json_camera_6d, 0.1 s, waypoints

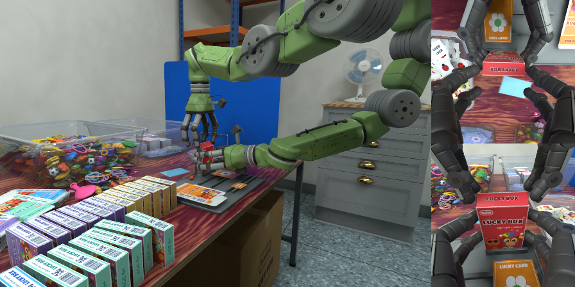R -28 46 829, -81 7 58, 56 -16 81, 59, tips 18 -37 146, 18 38 147, -18 38 147, -18 -37 146. L -47 -7 832, 0 98 20, -54 16 -82, 65, tips 18 41 147, 18 -41 147, -18 -41 147, -18 41 147. Base. Camera 269, 1 -98 -20
{"right": {"position": [-0.028, 0.046, 0.829], "rotation": [-0.153, -0.985, -0.086, 0.564, -0.158, 0.810], "gripper": 0.059, "thumb": [0.018, -0.037, 0.146], "index": [0.018, 0.038, 0.147], "middle": [-0.018, 0.038, 0.147], "ring": [-0.018, -0.037, 0.146]}, "left": {"position": [-0.047, -0.007, 0.832], "rotation": [0.841, 0.105, -0.531, -0.542, 0.164, -0.824], "gripper": 0.065, "thumb": [0.018, 0.041, 0.147], "index": [0.018, -0.041, 0.147], "middle": [-0.018, -0.041, 0.147], "ring": [-0.018, 0.041, 0.147]}, "base": [0.000, 0.000, 0.000]}

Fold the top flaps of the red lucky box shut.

{"right": {"position": [-0.029, 0.045, 0.829], "rotation": [-0.153, -0.985, -0.086, 0.564, -0.159, 0.810], "gripper": 0.044, "thumb": [0.018, -0.035, 0.146], "index": [0.018, 0.033, 0.146], "middle": [-0.018, 0.033, 0.146], "ring": [-0.018, -0.033, 0.146]}, "left": {"position": [-0.047, -0.006, 0.833], "rotation": [0.840, 0.094, -0.534, -0.542, 0.162, -0.824], "gripper": 0.066, "thumb": [0.018, 0.041, 0.147], "index": [0.018, -0.041, 0.147], "middle": [-0.018, -0.041, 0.147], "ring": [-0.018, 0.041, 0.147]}, "base": [0.000, 0.000, 0.000]}
